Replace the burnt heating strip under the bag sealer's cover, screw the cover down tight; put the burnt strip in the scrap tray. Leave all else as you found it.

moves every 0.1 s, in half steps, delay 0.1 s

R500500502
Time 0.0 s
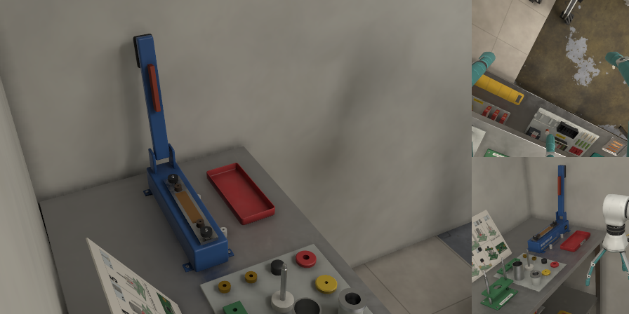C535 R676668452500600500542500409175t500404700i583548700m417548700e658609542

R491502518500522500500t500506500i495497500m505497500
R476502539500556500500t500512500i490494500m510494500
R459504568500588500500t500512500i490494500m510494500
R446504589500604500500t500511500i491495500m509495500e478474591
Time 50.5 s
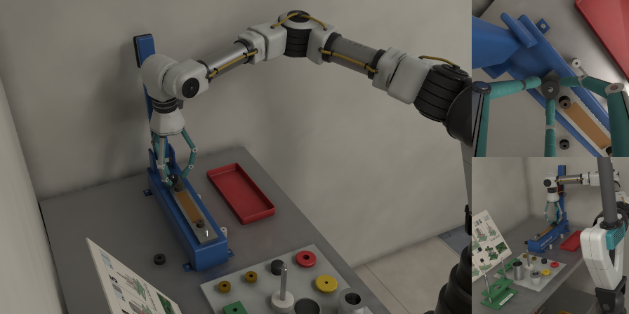C535 R456707529500600500565500424034t500477699i520512700m480512700e536631575

R500498504500638500500e494492492
R500500502500642500500
R502500502500644500500e496490494
R502500502500644500500
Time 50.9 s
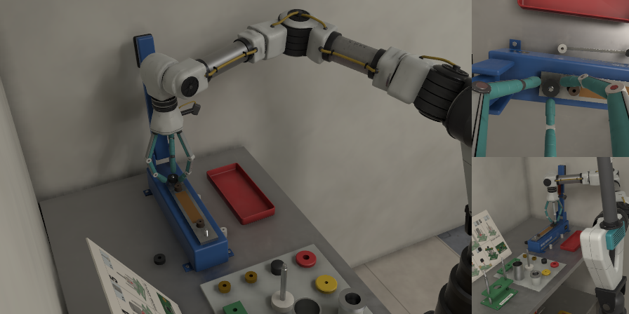C535 R456707529501600500494500400034t500477699i520512700m480512700e536630575

R502500504500644500500
R502502504500644500500e496492494
R500504504500644500500
R500502502502646500500
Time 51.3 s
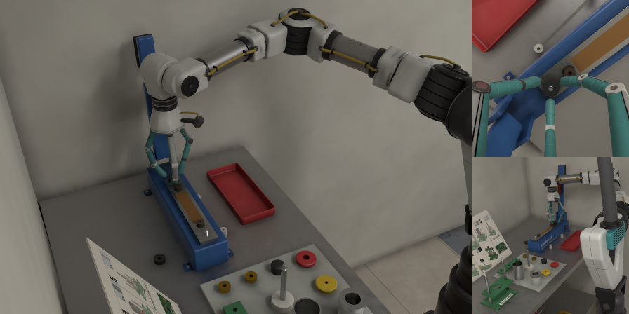C535 R456707529501600500423501436034t500477699i520512700m480512700e537629575

R502502502502646500500
R500502502502644500500
R502502504500644500500
R502502504500644502500
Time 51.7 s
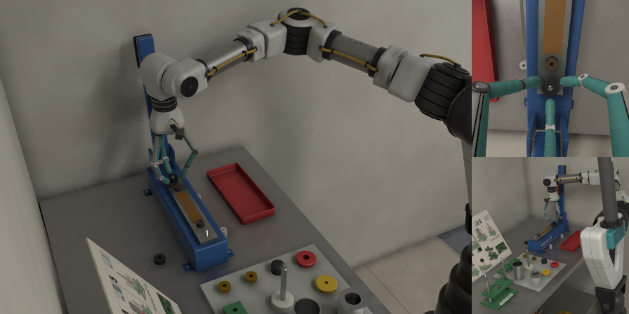C535 R456707529501600501401501513034t500477699i520512700m480512700e536629574

R502502502500646502500
R500502502500644502500
R502500502500644500500
R502502502500644500500
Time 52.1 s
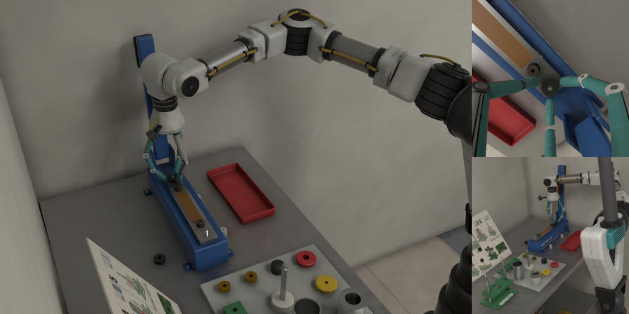C535 R456707529500600500442500582034t500477699i520512700m480512700e537630575

R502502502500646500500
R500506502500646500500
R500508502500638500500
R500508502500598500500
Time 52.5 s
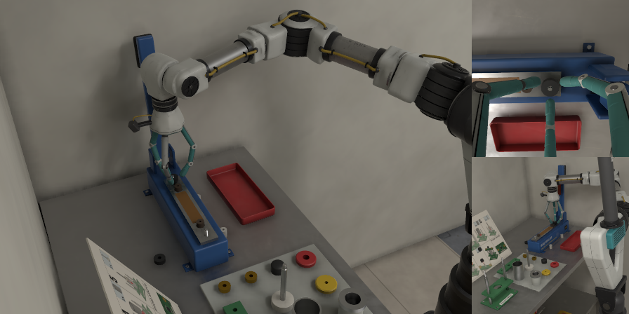C535 R456707529501600500521500598034t500477699i520512700m480512700e537630575

R502506502500554500500
hold
hold
hold
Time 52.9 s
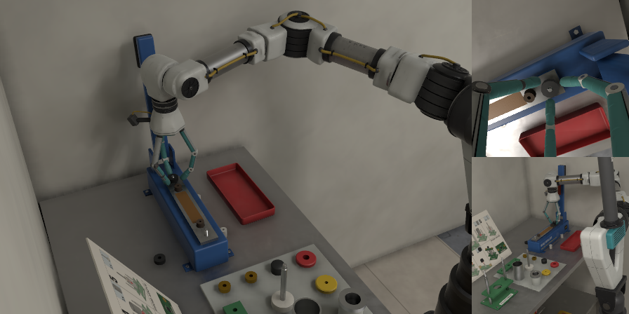C535 R456708529501600500552500586034t500477699i520512700m480512700e537631575

hold
Rt500505500i495497500m505497500
hold
Rt500505500i495497500m505497500
Rt500499500i495497500m505497500
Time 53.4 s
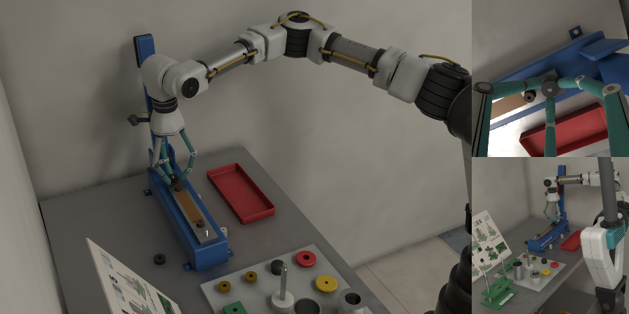C535 R456708529501600500552500586026t500480700i516510700m484509700e537631575

R500502504t500499500i500499500m501500500
Rt500508497i491494496m509495496
Rt500516495i482489492m518490492
Rt500518494i479487491m522488491
R502500502500476500500t500514496i483490493m518490493
R502500504500432500500t500513496
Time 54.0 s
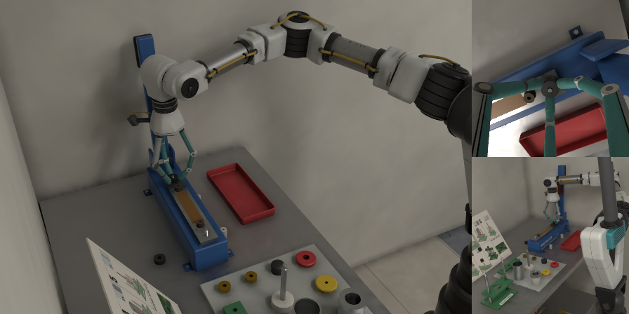C535 R456708529501600500551500586022t500482699i514508699m485508699e536631575

R500500504500392500500m518491493
R500500502500368500500m519493493e496500494
R502500502498360500500
R502500502498356500500
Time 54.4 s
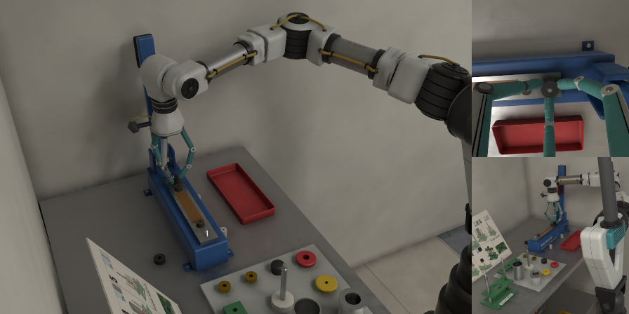C535 R456708529501600500505500600021t500482699i513509699m485507699e536632575

R502500504498356500500e498504498
R502500504498356500500
R502500502500356500500e498498496
R502500502500354500500
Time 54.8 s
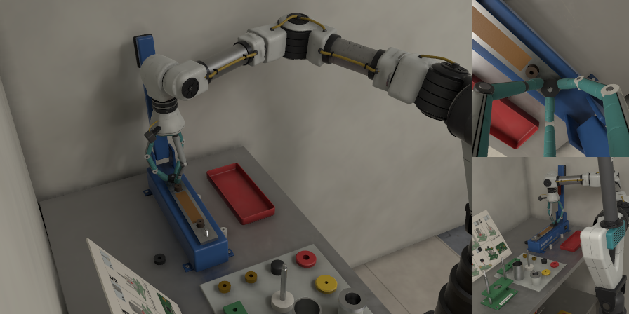C535 R456708529500600500431500572021t500482699i514509699m485507699e536633575

R502500502500354500500
R502500504498354500500i483488493m519493493e494498494
R502500504498356500500
R502500504498356500500
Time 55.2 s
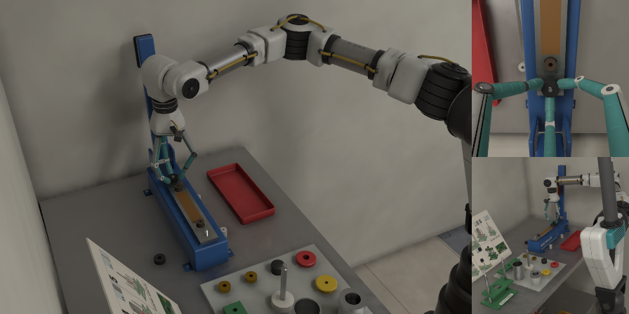C535 R456708529500600500400500498021t500483699i514509699m485508699e536633575

R502500502500356500500
R502500502500354500500e492504492
R502500502500354500500
R502500504500356500500e492500492
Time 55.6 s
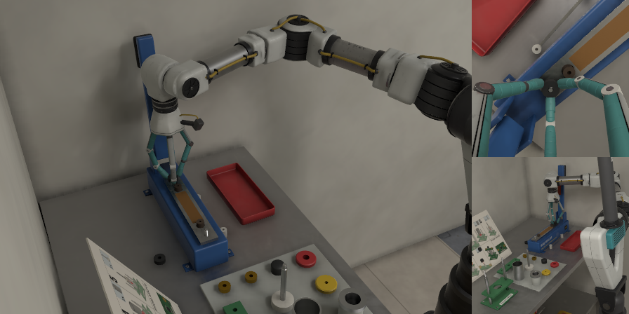C535 R456708529500600500433500426021t500483699i514509699m486508699e537634575

R502500504500356500500
R502500504500356500500t500513496i481487492m521492492
R502500504500354500500t500515495i479485491m523491491e498498496
R502500504500354500500t500517495i476484490m526490490
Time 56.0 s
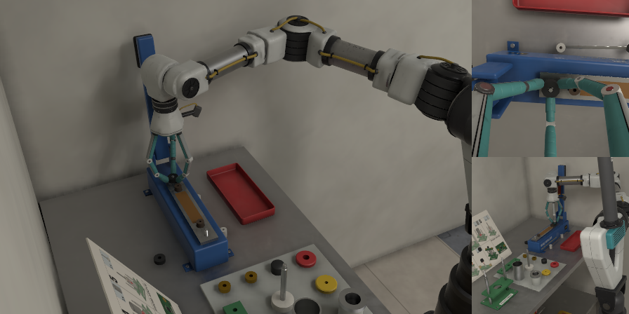C535 R456708529500600500509500400021t500483698i514510699m486509699e536634576

R502500504500380500500t500517494i475484489m527489489
R502500504500424500500
Rm526490490
hold
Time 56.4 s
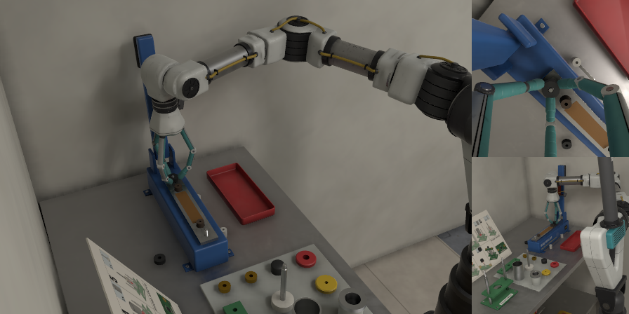C535 R456708529500600500571500429021t500484698i514510699m486509699e537634575

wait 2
Rt500512496i481487492m520492493
Rt500504499i494496498m507497498
Rt500499500i501500500m499500500
Rt500499500i501501500m499501500
Rt500498500i502501500m499501500
Rt500498500i502501500m499501500
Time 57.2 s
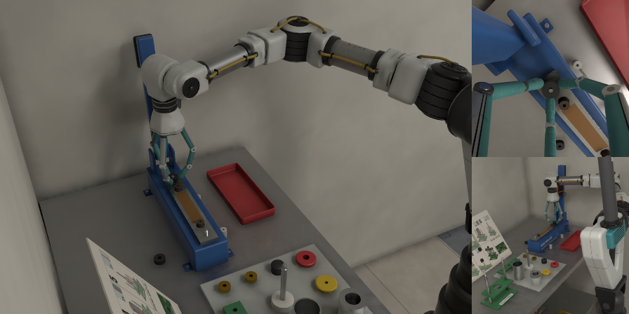C535 R456707529500600500574500433026t500481699i515511700m483510700e537634576

Rt500497500i503501500m498501500
Rt500499500m499501499
hold
Rt500499500i502500500m499501500
R502502502500506500500
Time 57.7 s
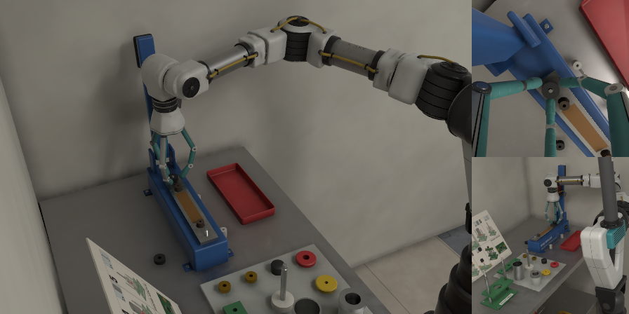C535 R456707529500600500574500433030t500479699i518512700m481511699e537634576

R502500502500544500500t500498501
R502498502500590500500m499500500e496492494
R500498502500624500500
R500498502500638500500
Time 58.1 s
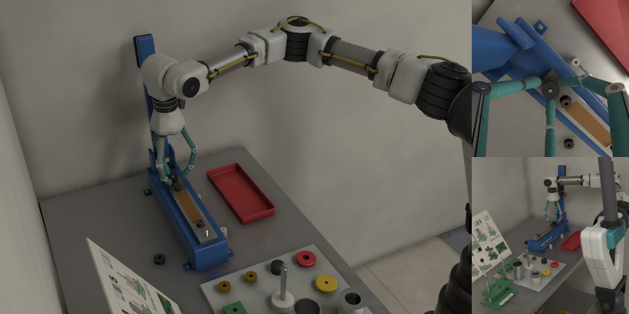C535 R456707529500600501559500419033t500477700i520512700m480512700e537634576

R500498502500642500500
R502500502500644500500e496492494
R502502502500644500500
R502502502500644500500
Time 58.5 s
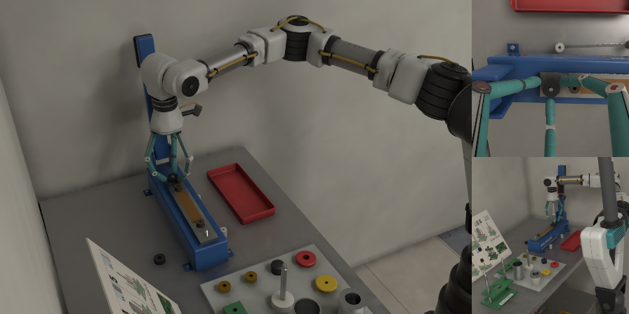C535 R456707529500600500484500401034t500477700i520512700m480512700e536634575

R500502502500644500500
R500502504500646500500e496492494
R500502502500646500500
R502500502500644500500
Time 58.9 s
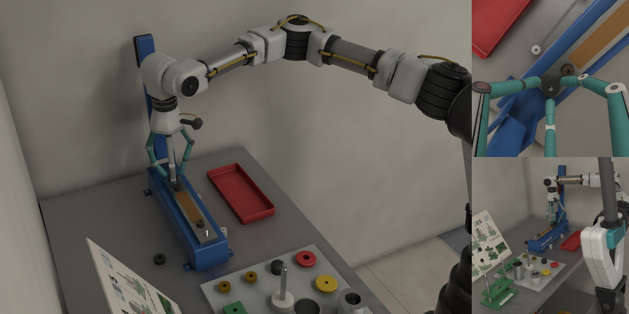C535 R456707529501600500417501445034t500477700i520512700m480512700e536633575

R502500502500644500500
R502502502500644500500e494496494
R500502502502644500500
R500502502502644500500
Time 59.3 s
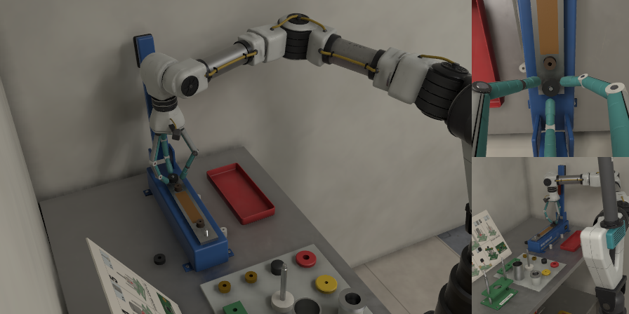C535 R456707529501600500403501523034t500477700i520512700m480512700e536633575

R502502502502644500500e500492496
R502500504500646502500
R502500502500646502500
R502502502500646500500
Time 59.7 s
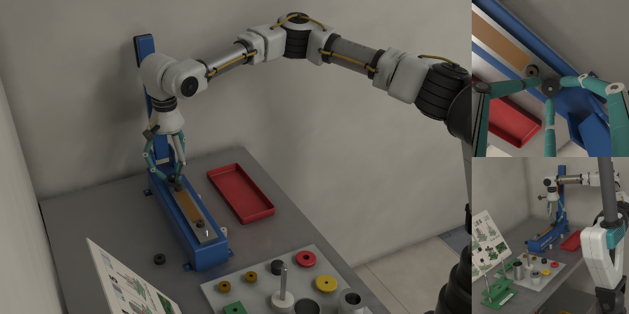C535 R456707529501600500451500587034t500477700i520512700m480512700e536632575

R500506502500644500500e496492494
R500508504500636500500
R502506504502598500500
R502504502500556500500
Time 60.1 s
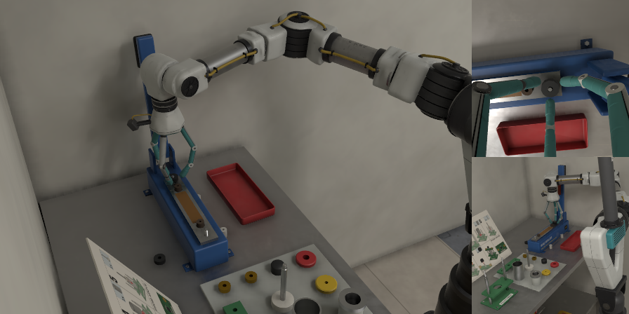C535 R456707529501600500530500595034t500477700i520512700m480512700e537631575

hold
R500502502500506500500
hold
hold
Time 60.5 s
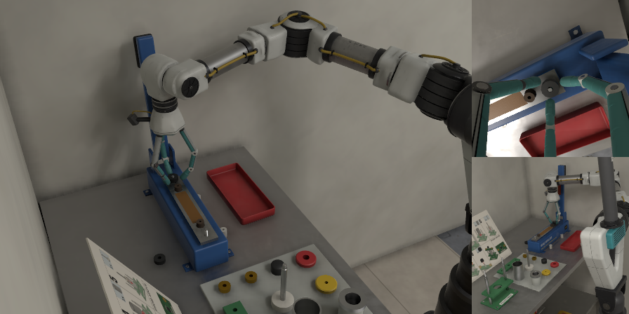C535 R456707529501600500552500585034t500477700i520512700m480512700e537631575

Rt500505500i495497500m504498500
hold
Rt500505500i495497500m504498500
Rt500501500i495497500m504498500
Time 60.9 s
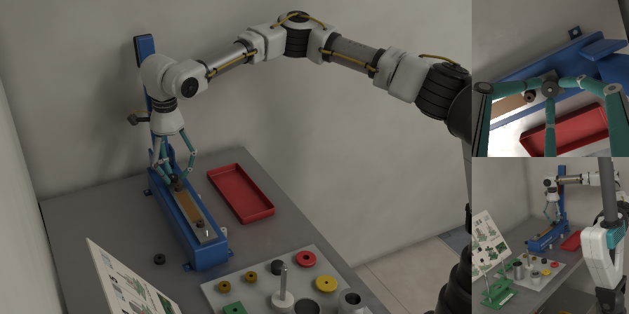C535 R456707529501600500552499586026t500481700i516510700m482510699e536631575

Rt500501500i499499500m501500500
Rt500508497i491494496m509494497
Rt500516495i482489492m518489493
Rt500521492i475485488m524486489
R502502502500476500500i476486490
R502502502500432500500m522485490
R502502504498392500500i477485489
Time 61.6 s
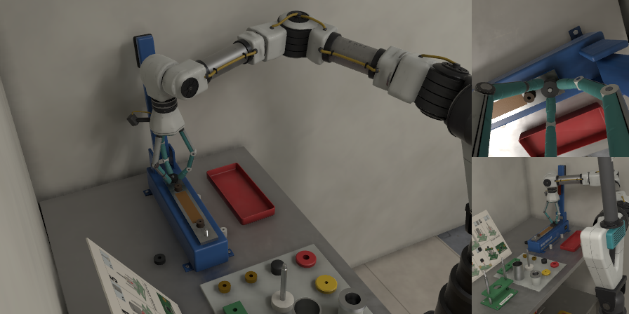C535 R456707529501600500549499587021t500483699i513509699m486509699e536631575

R502500504498368500500t500519494i478484490e498504498
R502500504498360500500
R502500502500356500500e498498496
R502500502500354500500i479483490m523487490
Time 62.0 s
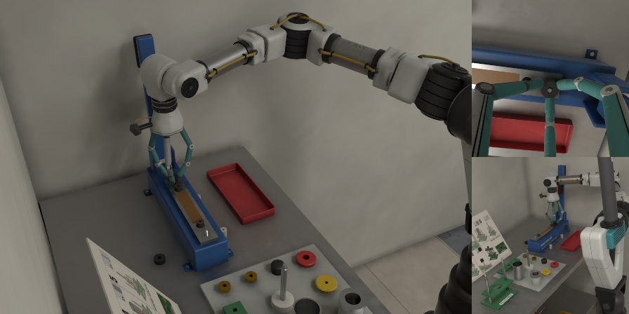C535 R456707529501600500485500599021t500483699i512509699m485508699e536632575

R504500502498354500500
R504502504498356500500e496498496
R502502504498356500500
R502500504500356500500
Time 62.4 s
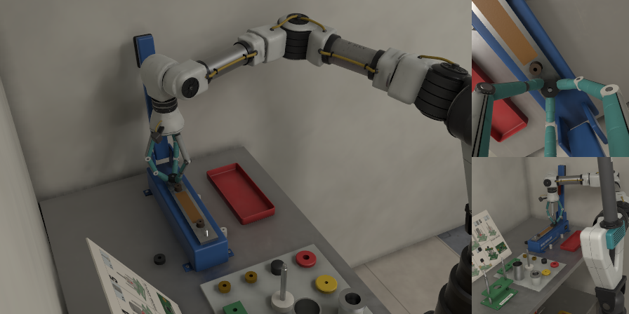C535 R456707529500600500417500556021t500483699i513509699m485509699e537633575

R502500504500354500500
R502500504500354500500e494504494
R502500504500356500500
R502500504500356500500
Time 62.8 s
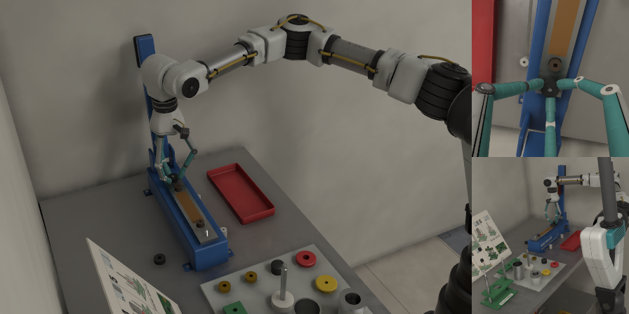C535 R456707529500600500403500478021t500483699i513509699m485509699e536633575

R502500504500356500500e498498496
R502500504500356500500i479482489
R502500504500356500500
R500500504500354500500
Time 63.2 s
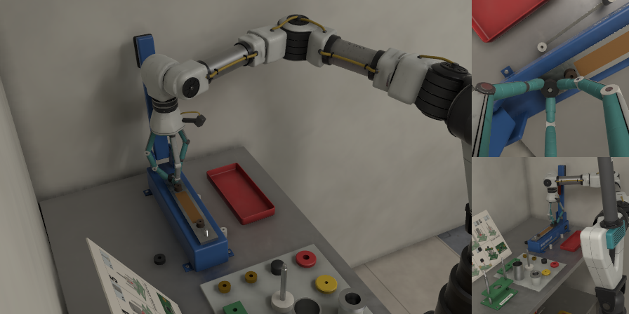C535 R456707529500600500450500414021t500483699i513509699m485509699e537633575

R500500504500354500500e492500492
R500500506498354500500
R500500504498356500500
R500500504500380500500e496498494
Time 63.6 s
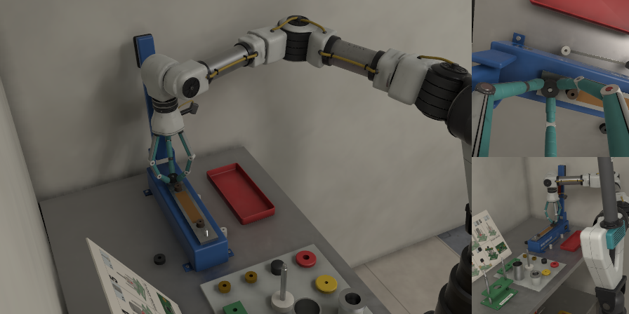C535 R456707529500600500529500404021t500483699i513509699m485509699e536634575

R500500504500424500500
hold
hold
hold
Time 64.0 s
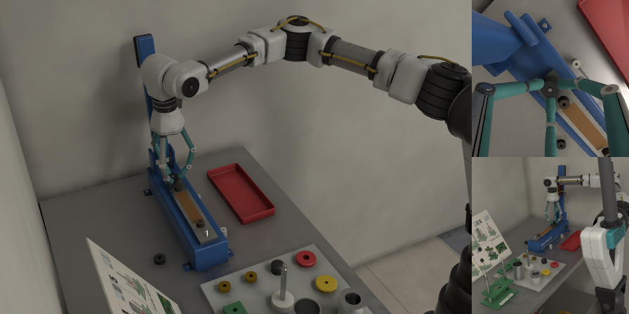C535 R456707529501600500573500432021t500483699i513509699m485509699e536634575

hold
Rt500514495i484486493m517489493
Rt500505499i495495498m506496498
Rt500499500i501500500m499500500
Rt500499500i501500500m499501500
Rt500498500i501500500m499501500
Rt500498500i502500500m499501500
Rt500496500i503501500m497501500
Rt500498500m498501500
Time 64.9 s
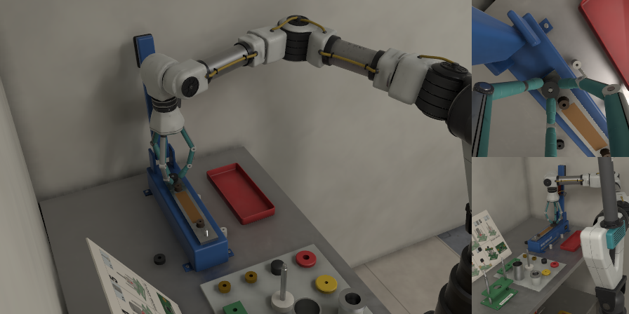C535 R456707529501600500574500433027t500481699i516511700m483511699e536634575

Rt500498500i503501500m499500500
R502502502m499500500
R502502502500506500500t500499500
R502500502500544500500i501500500
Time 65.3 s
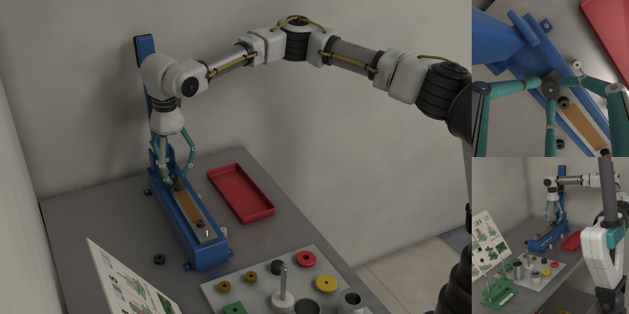C535 R456707529501600500574500433033t500477699i519512700m480512699e536634575

R502498502500590500500t500499500
R502498502500624500500e498494496
R502500502500638500500
R500500502500642500500
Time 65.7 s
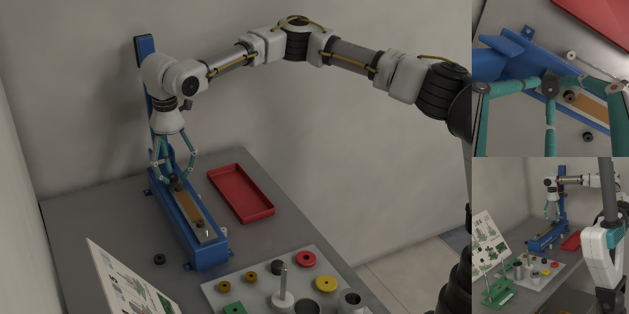C535 R456707529501600500534500406034t500477699i520512700m480512699e536634575

R500500502500644500500e496492494
R500502504502644500500
R502502504502644500500
R502502502500644500500
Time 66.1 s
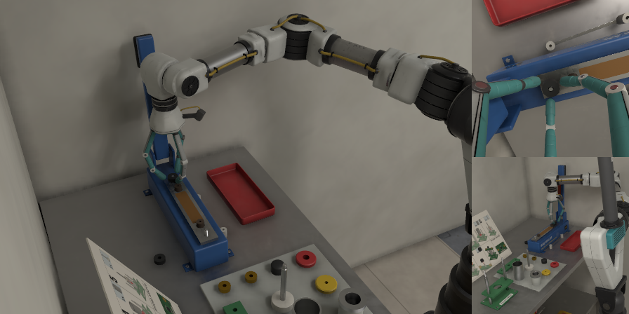C535 R456707529501600500455501411034t500476699i520512700m480512699e536633575

R502500502500644500500e498496496
R500500502500646500500
R500502502500646500500
R500502502500646500500e496494494
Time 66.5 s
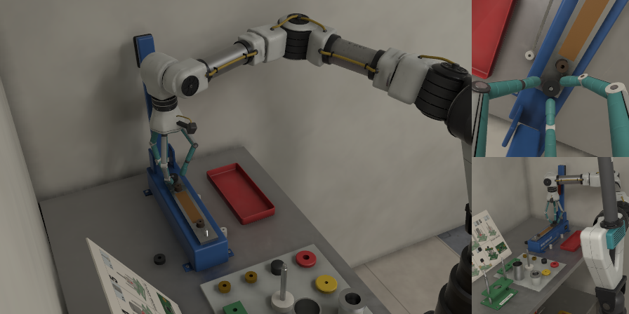C535 R456706529501600500404501473034t500476699i520512700m480512699e536633575

R502502504500644500500
R502500504500644500500
R502502502502644500500e494494492
R502504502502644500500
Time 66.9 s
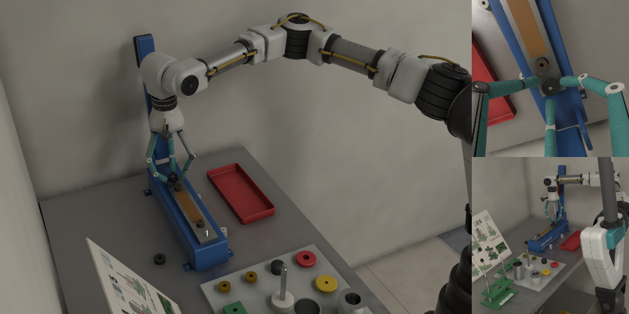C535 R456706529501600500414501552034t500476699i520512700m480512699e536632575

R500502502502644500500
R500500502500644502500e500494498
R500502502500644502500
R502504502500646502500
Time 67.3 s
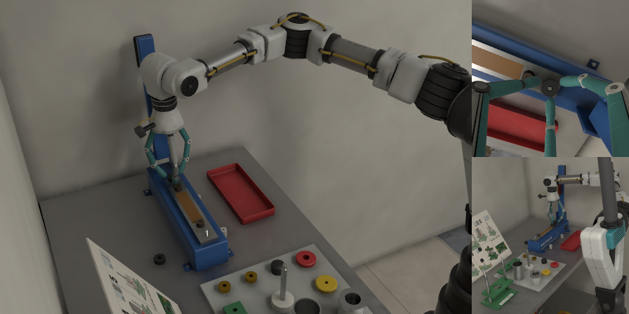C535 R456706529501600500480500598034t500476699i520512700m480512699e536632575

R502508502500638500500e496492494
R502508504500600500500e496492494
Re496494494
hold
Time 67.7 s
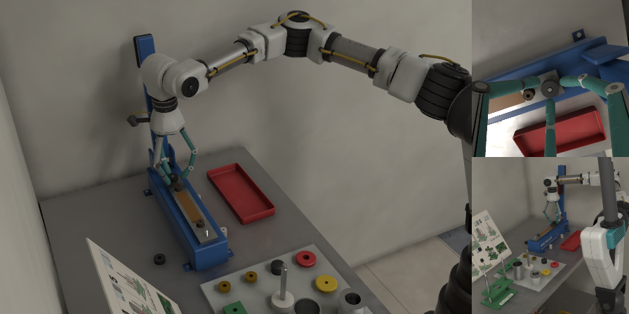C535 R456707529500600500547500588034t500476699i520512700m480512699e537631575

R502502502500506500500
hold
hold
hold
Rt500504500i495497500m504497500
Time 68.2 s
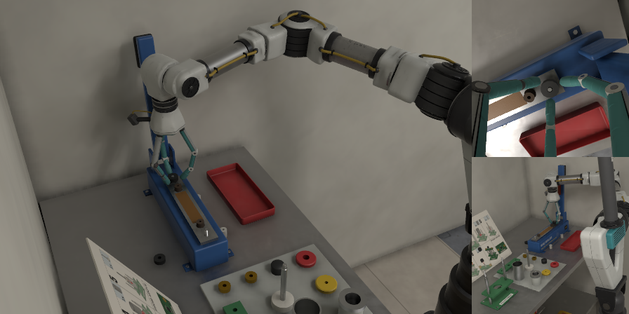C535 R456707529500600500552500585034t500476699i520512700m480512699e537631575

hold
Rt500504500i495497500m504498500
Rt500504500i499499500m504498500
Rt500504500m504498500
Rt500499500m501500500
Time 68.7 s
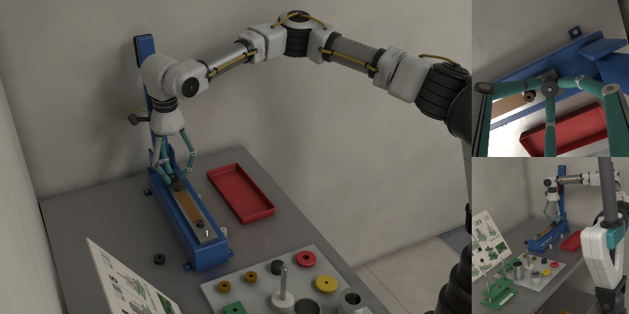C535 R456707529500600500552500586024t500481700i516510700m485509700e537631575

Rt500506498i489493496m508495497
Rt500513496i482489493m516491494
R500502502500476500500t500514495i481489492m517490493
R500500502500432500500i483489493
R500500502500390500500
R502500502498368500500e496502496
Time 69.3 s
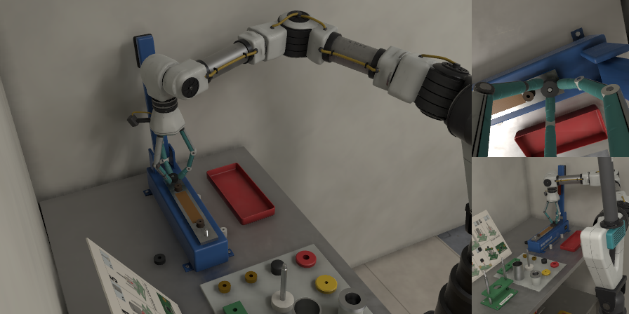C535 R456707529501600500541499591021t500482699i514510699m486508699e536631575

R502500502498358500500
R502500502498356500500
R502500502498356500500e494500494
R502500502498356500500
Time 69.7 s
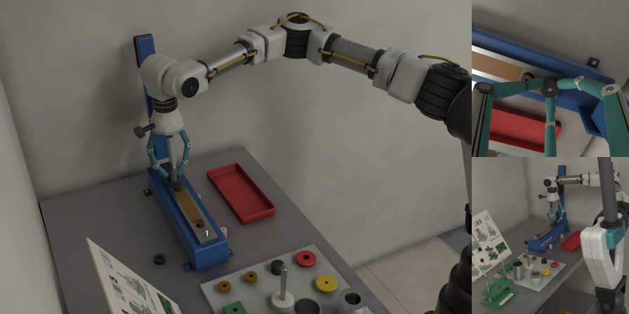C535 R456707529500600500465500594021t500482699i514510699m486508699e536632575

R502500502500356500500
R502500502500354500500i484487493
R502500502500354500500e498500496
R502500504498354500500
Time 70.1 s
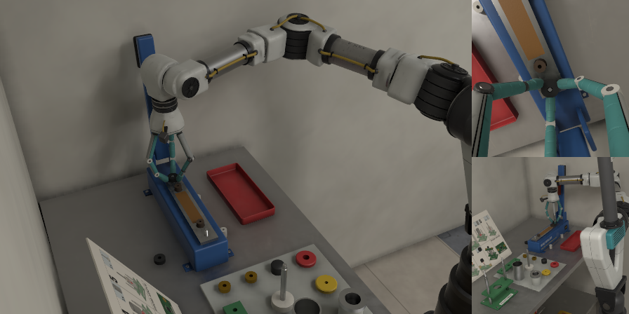C535 R456707529500600500408500539021t500482699i514509699m486509699e536633575

R502500504498356500500
R502500504500356498500e494500492
R502500504500356500500t500514495i482486492m518488492
R502500504500356500500t500516495i479484491m520486491
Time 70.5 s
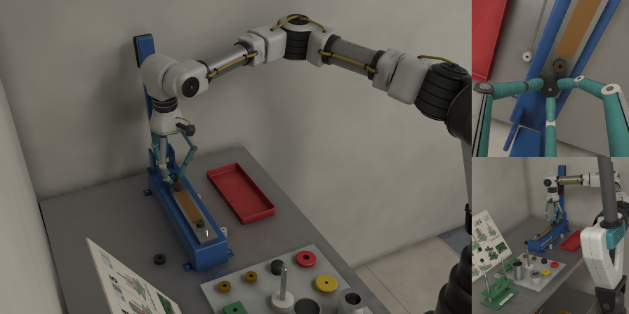C535 R456707529500600500409500459021t500483698i514509699m486509699e536633575

R502500504500356500500t500518494i477483490m523485490e498500496
R502500504500356500500
R502500504500354500500
R502500506500354500500e494502494
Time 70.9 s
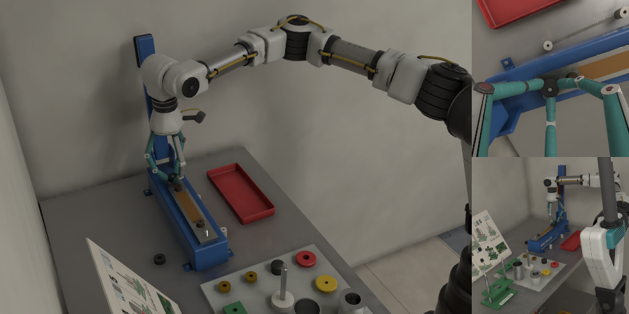C535 R456707529500600500468500405021t500483698i514509699m487509699e537633575

R502500506500354500500
R502500506500356500500
R500500506500380500500e496496494
R500500506500424500500
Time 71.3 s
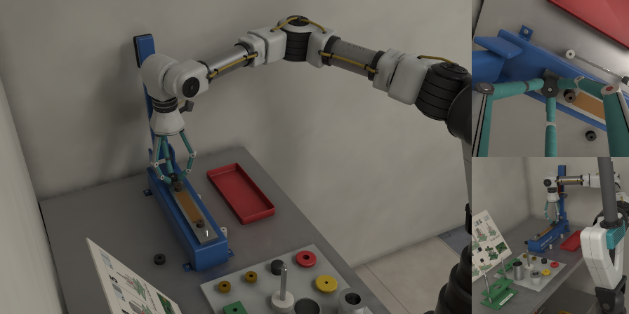C535 R456707529500600500548500412021t500483698i514509699m486509699e537634576

hold
hold
Ri478482490m523484489
hold
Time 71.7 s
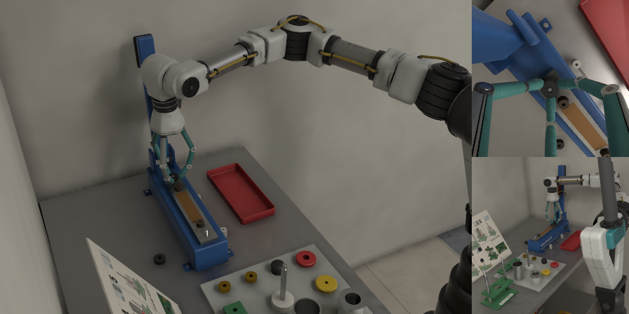C535 R456707529500600500574500433021t500483698i514509699m486509699e536634575

Rt500513496i484486493m517488493
Rt500505499i494495498m506496498
Rt500499500i500501500m500501500
R500500504t500499500i501501500m499501500
Rt500498500i501500500m499500500
Rt500497500i502500500m499500500
Ri503500500m498500500
